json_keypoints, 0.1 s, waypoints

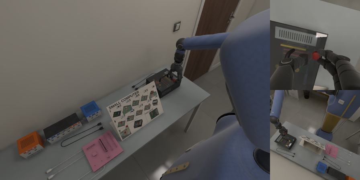R 659 -696 122, 0 0 -100, -100 -8 0, 15, tips 0 -19 176, 15 18 178, -15 17 177. Base. Camera 135 196 1065, 52 -42 -74, -65 -76 -3
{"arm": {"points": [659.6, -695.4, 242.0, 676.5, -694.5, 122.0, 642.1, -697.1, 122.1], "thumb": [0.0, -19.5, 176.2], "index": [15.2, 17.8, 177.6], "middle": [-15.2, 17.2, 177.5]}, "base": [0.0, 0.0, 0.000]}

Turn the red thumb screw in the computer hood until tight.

{"arm": {"points": [658.8, -696.3, 242.1, 668.6, -698.0, 122.0, 647.8, -694.8, 122.1], "thumb": [0.0, -12.0, 173.7], "index": [15.2, 13.2, 175.9], "middle": [-15.2, 13.8, 176.2]}}
